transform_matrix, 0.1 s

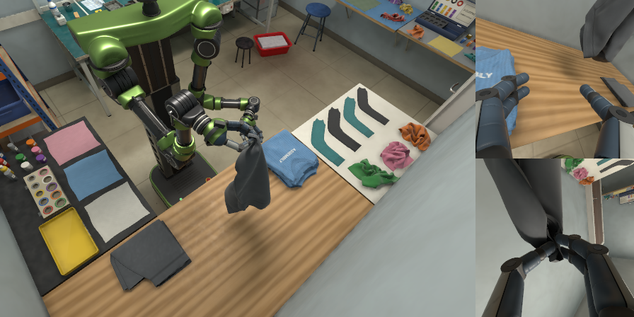R 664 -40 1510, 58 75 -31, -78 62 4, 0, tips 0 -7 142, 12 10 145, -12 9 146. L 428 261 989, 85 -39 -34, -29 -90 32, 79, tips 0 49 145, 12 -47 146, -12 -47 146. Base. Camera 982 -423 2160, -37 39 -84, 65 76 7
right matrix: -0.219 -0.783 0.582 0.664 -0.217 0.621 0.754 -0.040 -0.951 0.038 -0.306 1.510; gripper: 0.000; thumb: 0.000 -0.007 0.142; index: 0.012 0.010 0.145; middle: -0.012 0.009 0.146
left matrix: 0.436 -0.287 0.853 0.428 0.177 -0.902 -0.394 0.261 0.883 0.322 -0.342 0.989; gripper: 0.079; thumb: 0.000 0.049 0.145; index: 0.012 -0.047 0.146; middle: -0.012 -0.047 0.146
base: 0.000 0.000 0.000

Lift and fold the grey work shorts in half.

right matrix: -0.187 -0.844 0.502 0.649 -0.223 0.535 0.815 -0.038 -0.957 0.041 -0.288 1.514; thumb: 0.000 0.010 0.134; index: 0.012 -0.005 0.138; middle: -0.012 -0.007 0.138
left matrix: 0.435 -0.287 0.853 0.428 0.177 -0.902 -0.394 0.261 0.883 0.322 -0.342 0.989; thumb: 0.000 0.048 0.145; index: 0.012 -0.048 0.146
